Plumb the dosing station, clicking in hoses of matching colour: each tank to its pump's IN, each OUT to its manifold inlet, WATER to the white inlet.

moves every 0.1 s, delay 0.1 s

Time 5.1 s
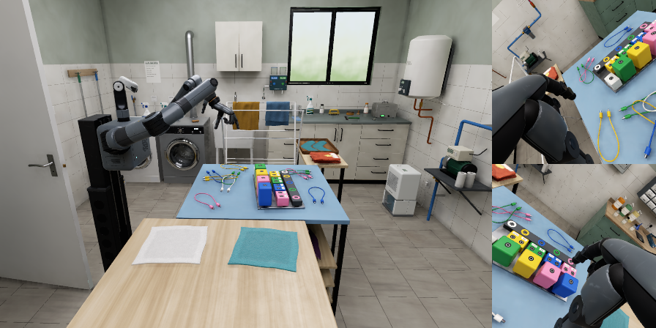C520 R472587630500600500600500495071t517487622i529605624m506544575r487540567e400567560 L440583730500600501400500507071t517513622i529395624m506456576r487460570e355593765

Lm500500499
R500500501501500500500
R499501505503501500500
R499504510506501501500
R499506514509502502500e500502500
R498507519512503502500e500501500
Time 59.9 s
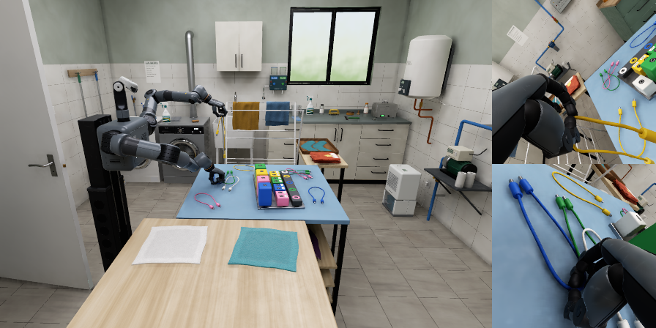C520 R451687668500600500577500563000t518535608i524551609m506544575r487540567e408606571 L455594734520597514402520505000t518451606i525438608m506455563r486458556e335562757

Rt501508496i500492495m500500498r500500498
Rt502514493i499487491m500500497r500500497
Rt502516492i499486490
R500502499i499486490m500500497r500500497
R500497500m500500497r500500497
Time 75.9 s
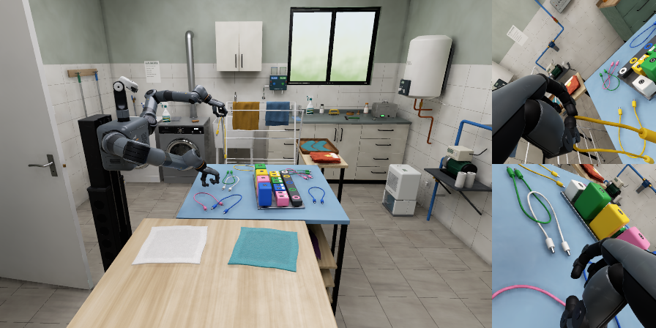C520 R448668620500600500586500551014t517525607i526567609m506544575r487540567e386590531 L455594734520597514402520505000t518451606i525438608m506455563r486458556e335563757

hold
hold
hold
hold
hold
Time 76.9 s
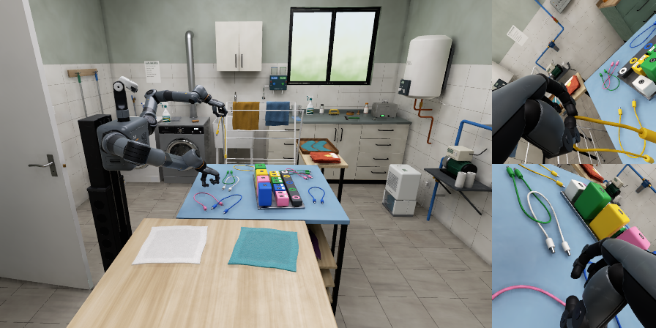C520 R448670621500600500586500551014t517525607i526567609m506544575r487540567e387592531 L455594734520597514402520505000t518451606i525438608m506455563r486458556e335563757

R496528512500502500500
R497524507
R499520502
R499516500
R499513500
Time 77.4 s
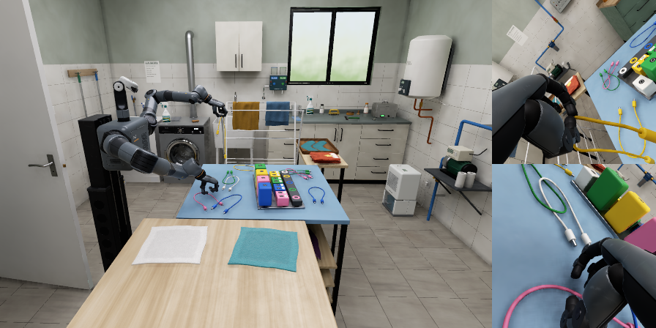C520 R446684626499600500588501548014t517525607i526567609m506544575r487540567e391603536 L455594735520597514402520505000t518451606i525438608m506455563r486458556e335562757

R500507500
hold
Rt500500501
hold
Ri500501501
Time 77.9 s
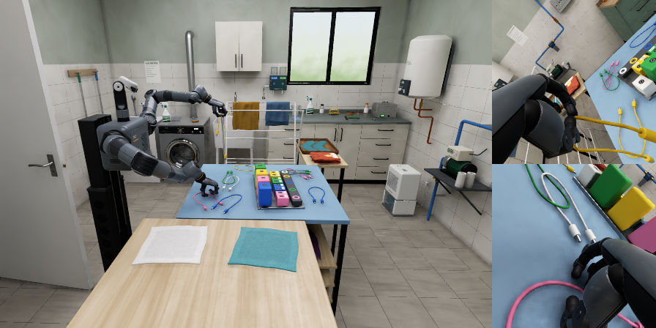C520 R446687626500600500588500548014t517525607i526567608m506544575r487540567e391605536 L455594734520597514402520505000t518451606i525438608m506455563r486458556e335562757

hold
hold
hold
Ri500501501
Rt499500501
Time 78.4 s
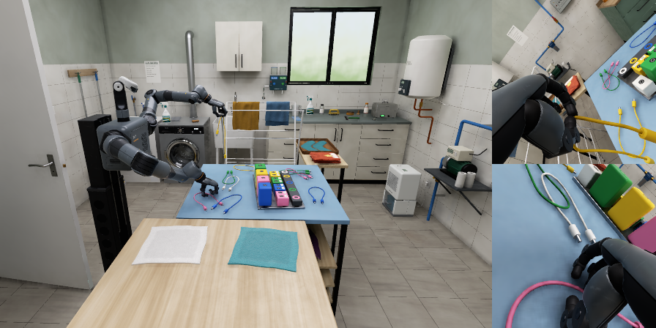C520 R446687626500600500588500548013t517526607i526567609m506544575r487540567e391605536 L455594734520597514402520505000t518451606i525438608m506455563r486458556e335562757

Rt500503501i500497501
Rt500505500i500495500
R500503499
Ri500495500
Ri500495500
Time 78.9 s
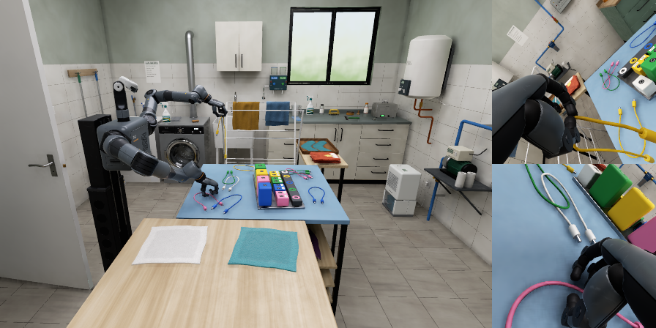C520 R446687626500600500588500548008t517529607i525563609m506544575r487540567e391605536 L455594734520597514402520505000t518451606i525438608m506455563r486458556e335562757

Rt500501500
Rt500502500i500496500
Rt500503501i500496501
Rt500503501i500496501
Rt500503501i500496501
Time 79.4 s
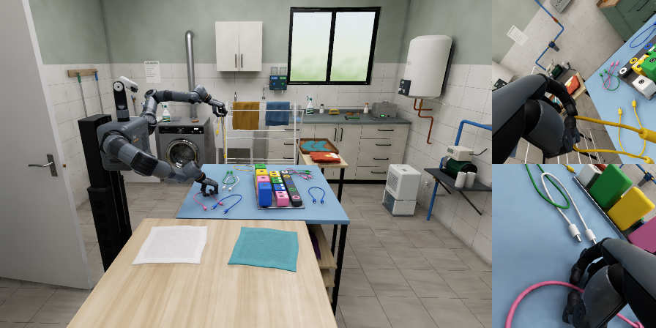C520 R446687626500600500588500548002t518532607i525556608m506544575r487540567e391605536 L455594734520597514402520505000t518451606i525438608m506455563r486458556e335562757

Rt500504500i500495500
Ri500495500
Rt500504500i500496499
Ri500496499
Rt500503499i500497498r500500499
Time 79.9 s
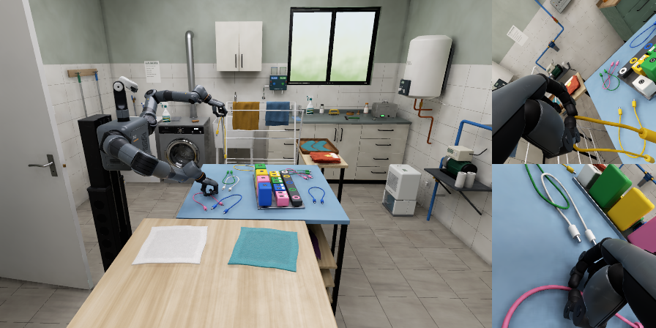C520 R446687626500600500588500548000t518535607i524551609m506544575r487540567e391605536 L455594734520597514402520505000t518451606i525438608m506455563r486458556e335562757

Rt501509496i500491494m500500497r500500497
Rt502514492i499486490
Rt502515492m500500497r500500497
R499502499i499486490m500500497r500500497
R499498499m500500497r500500497
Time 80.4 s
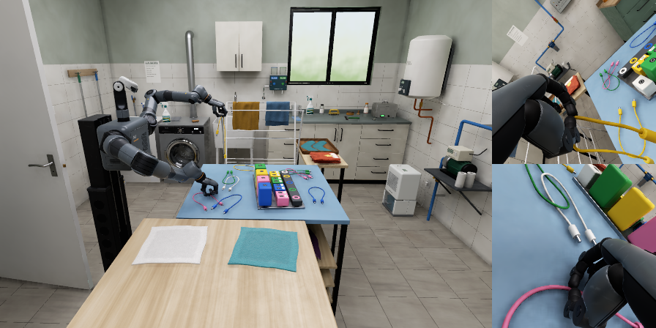C520 R446687626500600500588500548000t518536607i524551609m506544572r487540564e391605536 L455594734520597514402520505000t518451606i525438608m506455563r486458556e335562757

R500495499500501500500m500500497r500500497
R504495499500503500500m500500497r500500497
R509497499500506500500m500500497
R515499498500510500500m500500497r500501497
R519500497500513500500m500500497
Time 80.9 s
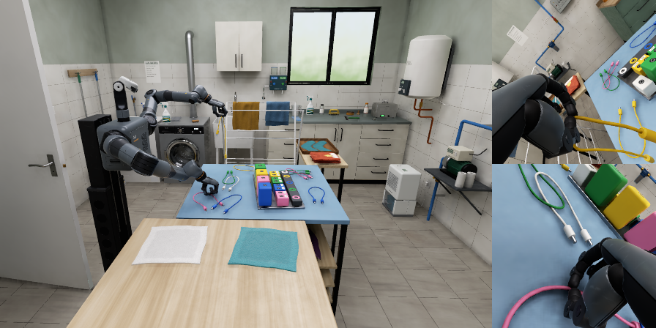C520 R448686626500600500590500544000t518536607i524551609m506544567r487541559e391605536 L455594734520597514402520505000t518451606i525438608m506455563r486458556e335563757

R521501497500514500500e508502510
R520500497500514500500m500501498r500501499
R516500497499511500500t502515492
R511500498499508500500
R506500499t501506496i500496495m500500503r500500502
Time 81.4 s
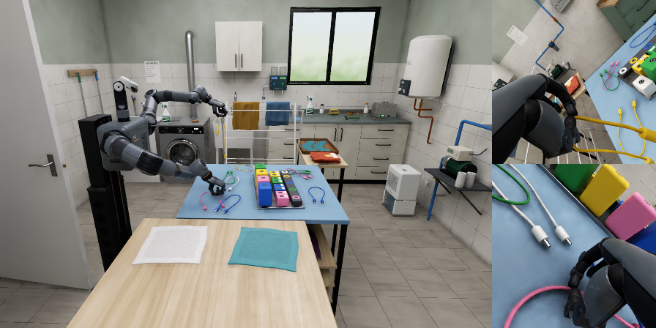C520 R458686625499600500598501521000t518536607i524551609m506545564r487542557e395606542 L455594734520597514402520505000t518451606i525438608m506455563r486458556e335563757

R501500500500501499500t499491501i501514500m500498507r500498506
Rt500483500i503525500m500500508r500498508
Rt499478502i502526501m500500506r500499506
Rt499485501i501515500m500500505r500500505
Rt500494500
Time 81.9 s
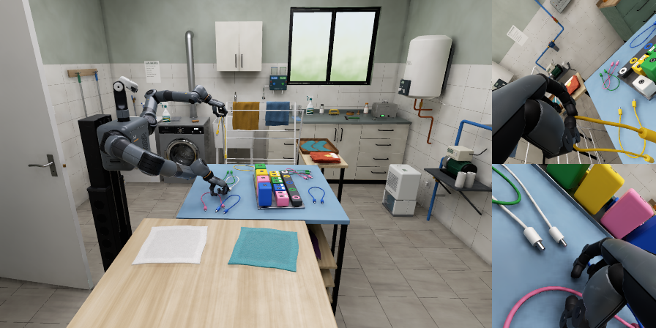C520 R459686624500600500598500517020t518522608i526572609m506544572r487540564e396607542 L455594734520597514402520505000t518451606i525438608m506455563r486458556e335563757

Rm500500502
hold
hold
hold
hold
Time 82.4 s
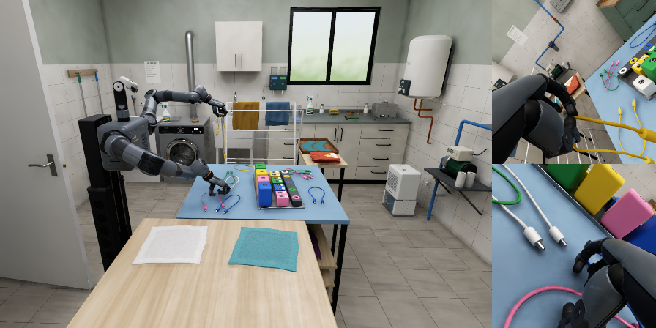C520 R459686624500600500598500517029t518516608i527578609m506544575r487540567e396607542 L455594734520597514402520505000t518451606i525438608m506455563r486458556e335563757

R500495500
R500489500
R500482501
R501476503500501500500t500502500i500498500
R502476508500502500500t500504499i500497499r500500499
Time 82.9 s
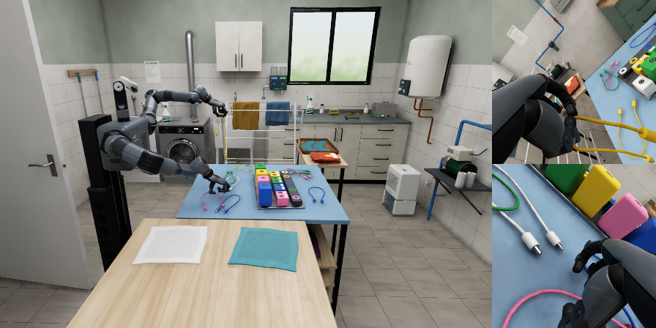C520 R459682624500600500598500517029t518516608i527578609m506544575r487540567e396605542 L455594734520597514402520505000t518451606i525438608m506455563r486458556e335563757

R503480515500504500500t500502500i500498500
R505486525500506500500t500502500i500498500e515495522
R506491532500508500500t500506499i500494499m500500497r500500498
R507494537500510501500t500503500i500496500m500500501r500500501
R508494540500511500500t500502500i500497500m500500499r500499500
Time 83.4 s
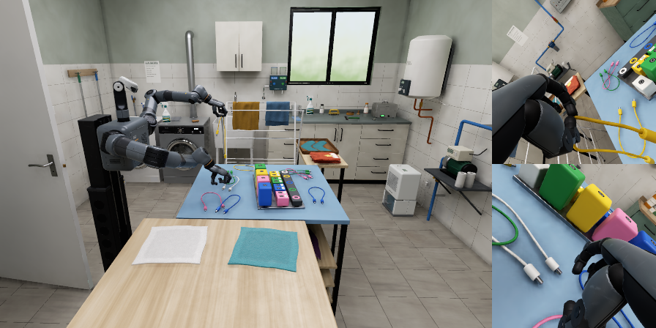C520 R461672635500600500600500508023t518520608i526573608m506544574r487540566e401602550 L455594734520597514402520505000t518451606i525438608m506455563r486458556e335563757

R508494541500510500500t500498500i500499501m500500502r500500501e516503544
R507495540500510500500t500502500i500496501e513501545
R507495539500511499500m500500501
R507495537500510499500t500504500
R506495530500508500500t500502500i500497499m500500499
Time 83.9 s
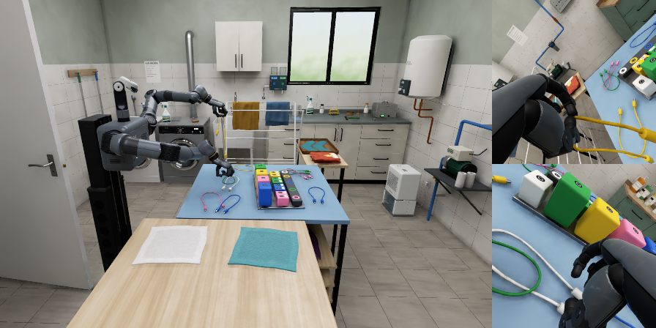C520 R465669657499600500599500488017t518523607i526568609m506544575r487540566e409604574 L455594734520597514402520505000t518451606i525438608m506455563r486458556e335563757

R504497521500505500500t500506498i499493497m500500497r500500498
R502499510t500499500i500499500m500500499r500500501
R501499502500501499500t499500501i500503501m500500501r500500501
hold
hold
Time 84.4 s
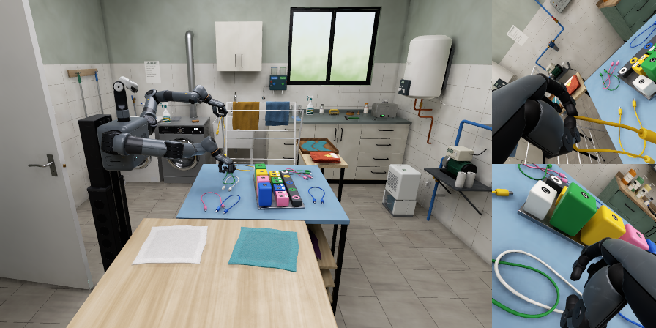C520 R467668666500600500598500479012t517526607i526565609m506544574r487540567e409605586 L455594735520597514402520505000t518451606i525438608m506455563r486458556e335563757

hold
hold
hold
hold
hold
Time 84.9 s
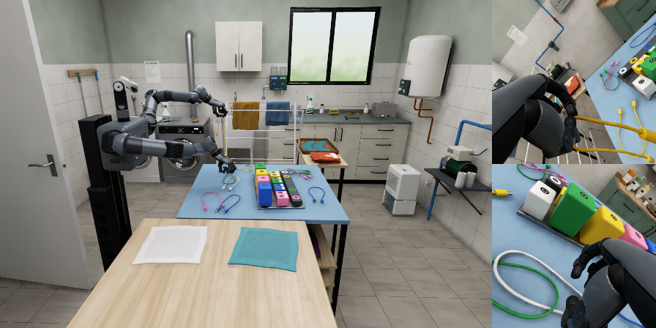C520 R467668666500600500598500479013t517526608i526567609m506544575r487540567e409605586 L455594734520597514402520505000t518451606i525438608m506455563r486458556e335563757

hold
hold
hold
hold
hold
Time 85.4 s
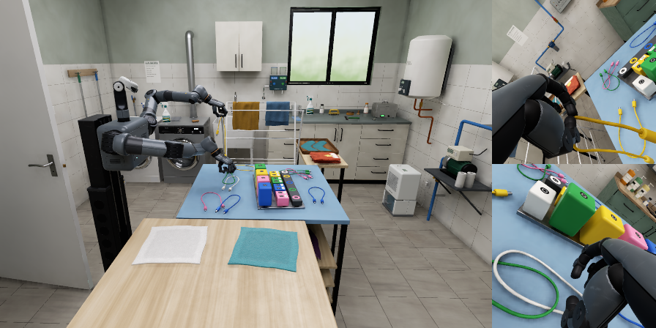C520 R467668666500600500598500479013t517526608i526567609m506544575r487540567e409605586 L455594734520597514402520505000t518451606i525438608m506455563r486458556e335563757

hold
hold
hold
hold
hold
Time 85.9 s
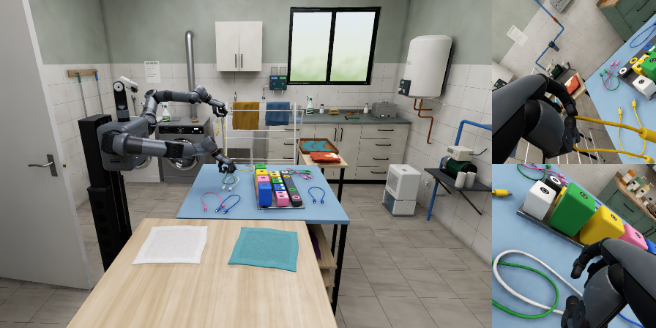C520 R467668666500600500598500479013t517526608i526567609m506544575r487540567e409605586 L455594734520597514402520505000t518451606i525438608m506455563r486458556e335563757

R492511507500499500500t501501500i500499500
R483523513500498500500t501502500i500497500e498510508
R481529515t501504499i500497499m500500499r500500499e497512511
R483529514500499500500t500501500i500498500m500500501r500499500e496513510
R489527509500499500500t500504498i500496498m500500499r500500499e497512510
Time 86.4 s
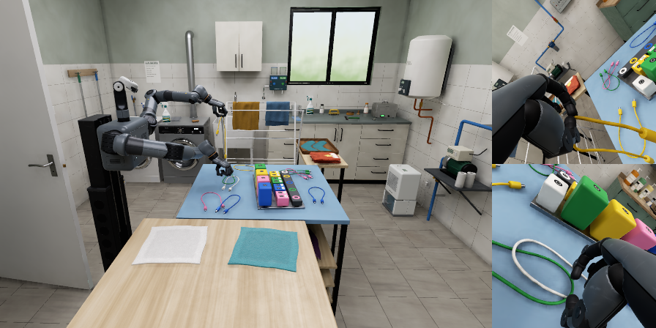C520 R461676671500600500598500481010t518528608i526565609m506544575r487540567e408609589 L455594734520597514402520505000t518451606i525438608m506455563r486458556e335562757

R495523503t499499500i500500501m500500501r500500501
R499518500
R500515499t500498501i500502501
R500509500
Rr500500499
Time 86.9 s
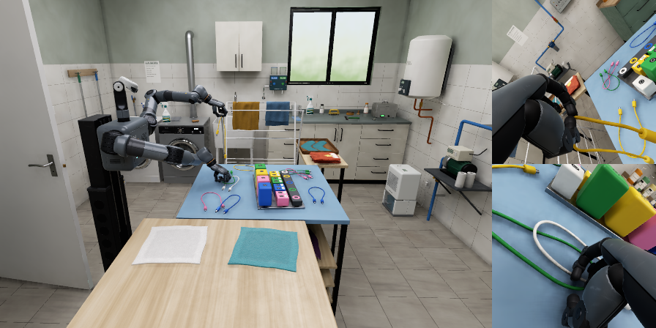C520 R459686673500600500598499482009t517528608i525563608m506544575r487540567e407614593 L455594734520597514402520505000t518451606i525438608m506455563r486458556e336563757

Ri500503503m500500499
hold
hold
Ri500503504
Ri500504504
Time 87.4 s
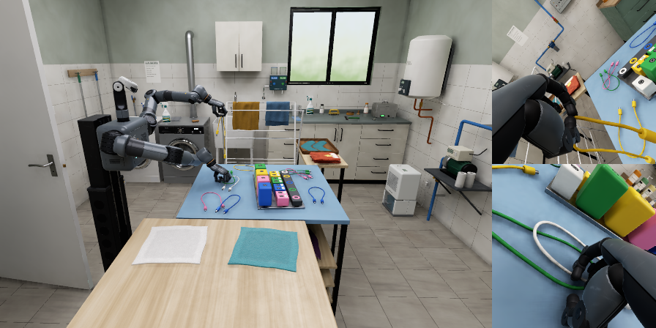C520 R459687673502600500598498482009t517528608i525563607m506544575r487540566e407614593 L455594734520597514402520505000t518451606i525438608m506455563r486458556e336563757

hold
Ri500504504
Ri500505505
Rt500505500i500498502
Ri500497501
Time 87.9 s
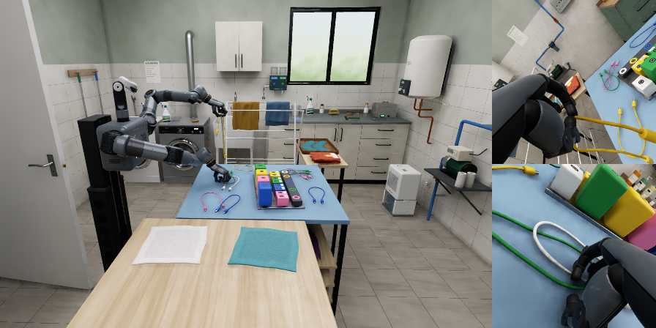C520 R459687673502600500598498482009t517528608i525563608m506544575r487540566e407614593 L455593734520597514402520505000t518451606i525438608m506455563r486458556e335563757

Ri500496501
Rt500503500i500502501
hold
Rt500502500i500503501
R498506500t500502500
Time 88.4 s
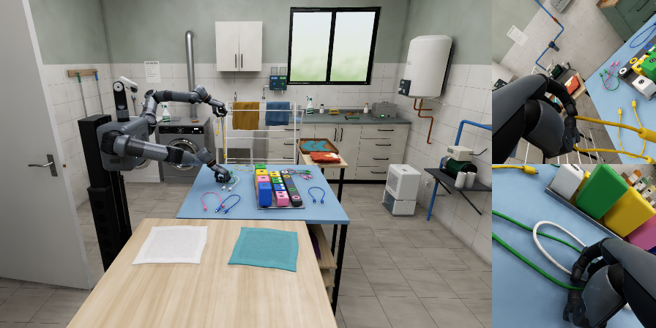C520 R459687673502600500598498482002t518534608i525561607m506544575r487540566e407614593 L455594734520597514402520505000t518451606i525438608m506455563r486458556e336563757

Rt499502500
Rt499503500i500502502
Rt500503500
Ri500502502
Rt500502500
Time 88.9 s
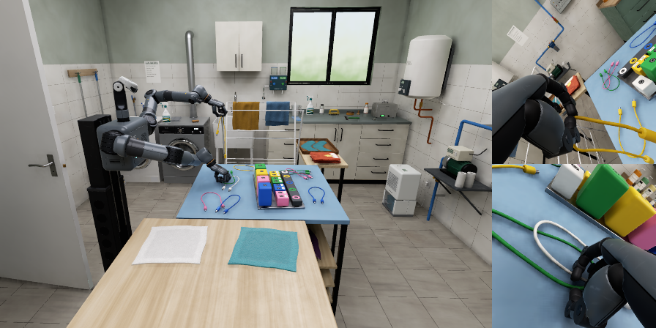C520 R459687673501600500598499482000t517538607i525562607m506544575r487540566e407614593 L455593734520597514402520505000t518451606i525438608m506455563r486458556e335563757

Rt500502500
Rt500502500
Rt500503501
Rt500503500
hold
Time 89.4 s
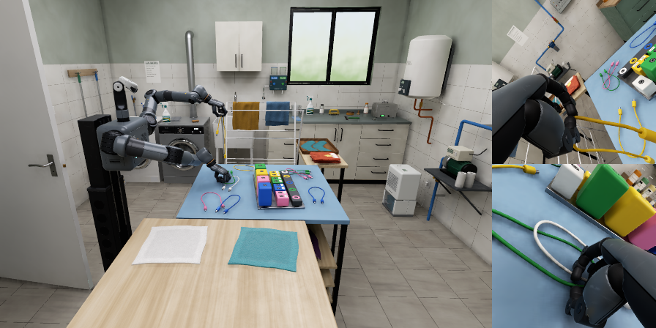C520 R459687673501600500598499482000t517540607i525563607m506544575r487540566e407614593 L455593734520597514402520505000t518451606i525438608m506455563r486458556e335563757

Rt500503500
hold
Rt500503500
Rt500500499i500500501
Rt501504497i500495499m500500498r500500498
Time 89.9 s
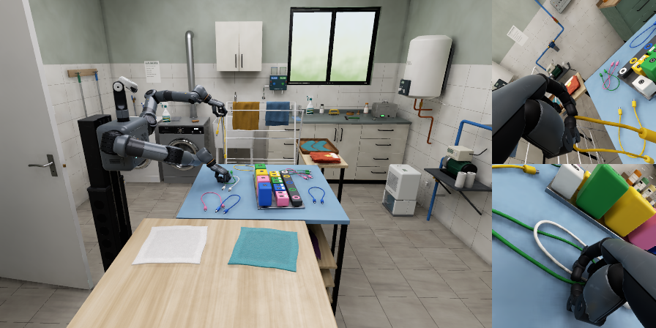C520 R459687673501600500598499482000t517545607i525563607m506544575r487540566e407614593 L455593734520597514402520505000t518451606i525438608m506455563r486458556e335563757

Rt502510494i499490497m500500497r500500497
Rt502513492i499488495m500500497r500500497
R498502500m500500497r500500497
R497497500m500500497r500500497
R498491500m500500497r500500497
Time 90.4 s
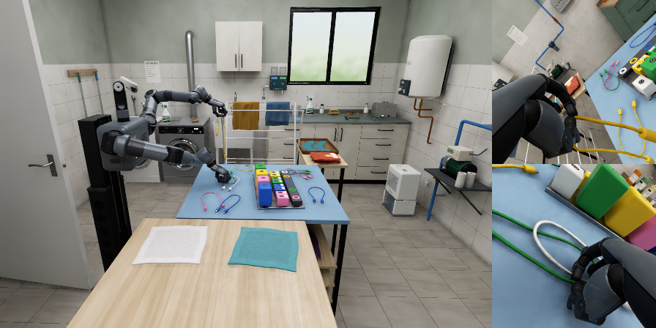C520 R459687673501600500598499482000t518546606i525561606m506544571r487540563e407614593 L455594734520597514402520505000t518451606i525438608m506455563r486458556e336563757

R500484500t502512492i499488495m500500497r500500497
R501483500m500500497
R501486500m500500497r500501497
R502486500t502513492m500500497
R504481502501499499500e503487499
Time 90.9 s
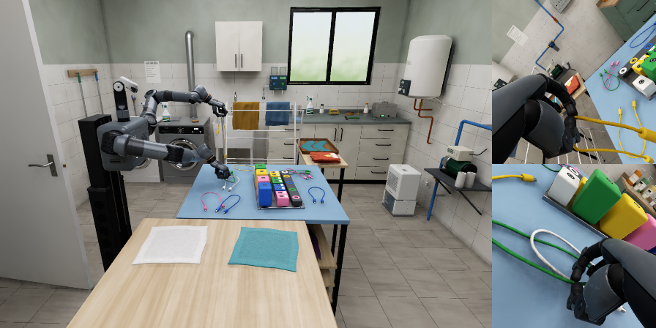C520 R459680673500600500598500482000t518546607i525560607m506544566r487541559e408612591 L455594734520597514402520505000t518451606i525438608m506455563r486458556e335563757

R506474503501499498500m500501498r500501499
R507468503i499488494
R507466503500500498500r500502499
R508465503
R508466503500499498500t502514491
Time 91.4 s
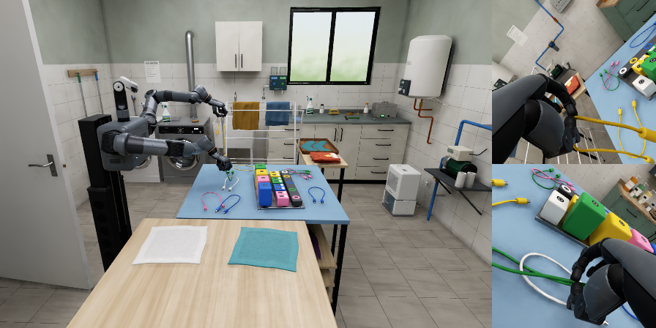C520 R462666675503600501598497483000t518546607i525560607m506545564r486542557e409604591 L455594734520597514402520505000t518451606i525438608m506455563r486458556e335563757

R508465503501499498500e502481501
R507465503501499498500
R507465503500500498500
R507467502500500497500
R506468502501499497500
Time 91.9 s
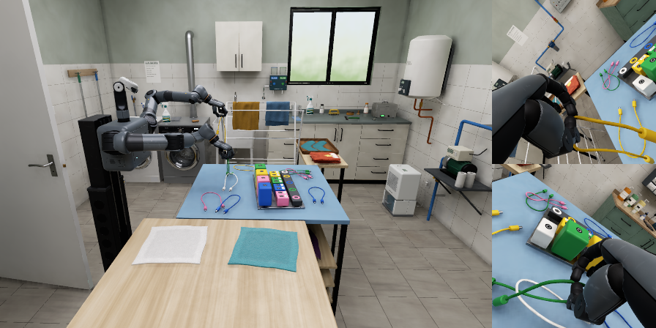C520 R467647676506600501598494484000t518546607i525560607m506545563r486543556e410596592 L455594734520597514402520505000t518451606i525438608m506455563r486458556e336563757

R506468500501499498500
R505468498500499498500
R504469496500498497500e499483494
R504470495500498497500
R503471494500498497500
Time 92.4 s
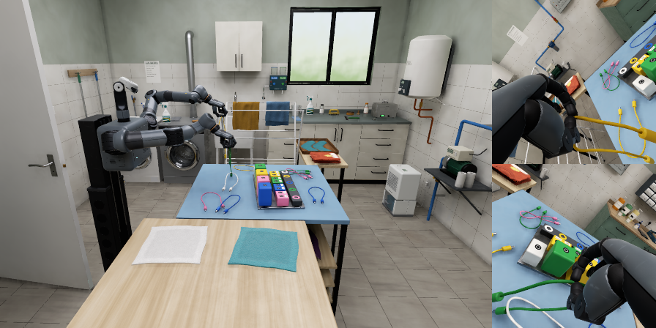C520 R470630676511599502598489486000t518546607i525560607m506545563r486543556e409588591 L455594734520597514402520505000t518451606i525438608m506455563r486458556e336563757

R502471493500498497500
R502471493500498497500
R503471493500498498500
R502473493500497498500
R502476493500498497500
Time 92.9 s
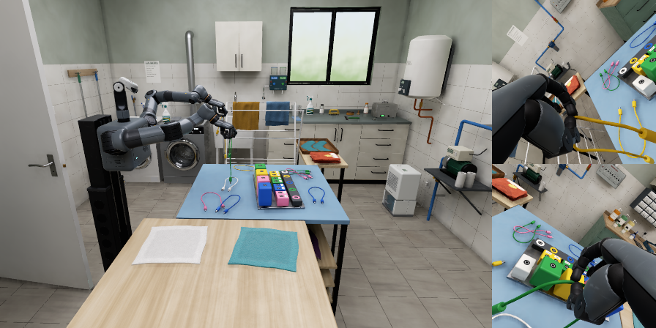C520 R472614673516599503598484490000t518546607i525560607m506545563r486543556e409582587 L455594734520597514402520505000t518451606i525438608m506455563r486458556e336563757

R501480495500498498500e498489494
R501485496500499499500
R501492498
R500497499
hold
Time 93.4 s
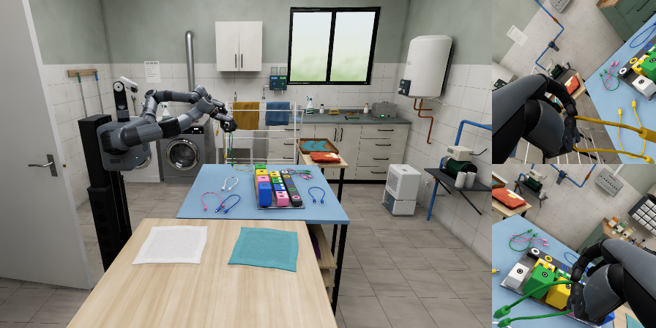C520 R473604670519598504598482493000t518546607i525560607m506545563r486543556e408577584 L455594734520597514402520505000t518451606i525438608m506455563r486458556e336563757

R500500500
hold
hold
hold
hold
